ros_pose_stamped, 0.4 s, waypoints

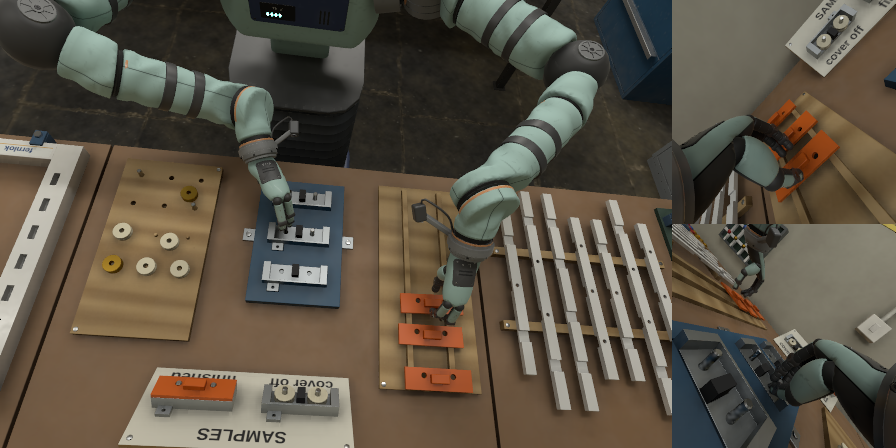R 508 13 35, 42 18 -89, 82 34 45, 0, tips 13 33 104, 21 45 105, 5 46 104. L 634 282 49, 0 -1 -100, -100 -3 0, 26, tips 12 -20 104, 20 -58 105, 5 -59 106. Camera 816 52 677, -44 8 -90, -5 99 11
right_pose: {position: {x: 0.5076, y: 0.0125, z: 0.0349}, orientation: {x: 0.538, y: 0.810, z: 0.195, w: 0.128}}
right_gripper: {position: 0.0000}
right_thumb: {thumb_x: 0.0131, thumb_y: 0.0331, thumb_z: 0.1037}
right_index: {index_x: 0.0205, index_y: 0.0446, index_z: 0.1050}
right_middle: {middle_x: 0.0047, middle_y: 0.0462, middle_z: 0.1045}
left_pose: {position: {x: 0.6340, y: 0.2817, z: 0.0494}, orientation: {x: 0.718, y: -0.696, z: 0.003, w: 0.003}}
left_gripper: {position: 0.0259}
left_thumb: {thumb_x: 0.0121, thumb_y: -0.0201, thumb_z: 0.1045}
left_index: {index_x: 0.0201, index_y: -0.0585, index_z: 0.1052}
left_middle: {middle_x: 0.0051, middle_y: -0.0588, middle_z: 0.1056}

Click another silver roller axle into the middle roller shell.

right_pose: {position: {x: 0.5148, y: 0.0157, z: 0.0356}, orientation: {x: 0.551, y: 0.831, z: 0.059, w: 0.040}}
right_thumb: {thumb_x: 0.0137, thumb_y: 0.0362, thumb_z: 0.1028}
right_index: {index_x: 0.0198, index_y: 0.0435, index_z: 0.1043}
right_middle: {middle_x: 0.0055, middle_y: 0.0453, middle_z: 0.1039}
left_pose: {position: {x: 0.6342, y: 0.2817, z: 0.0492}, orientation: {x: 0.718, y: -0.696, z: 0.003, w: 0.003}}
left_gripper: {position: 0.0263}
left_thumb: {thumb_x: 0.0122, thumb_y: -0.0198, thumb_z: 0.1045}
left_index: {index_x: 0.0204, index_y: -0.0588, index_z: 0.1052}
left_middle: {middle_x: 0.0050, middle_y: -0.0589, middle_z: 0.1055}
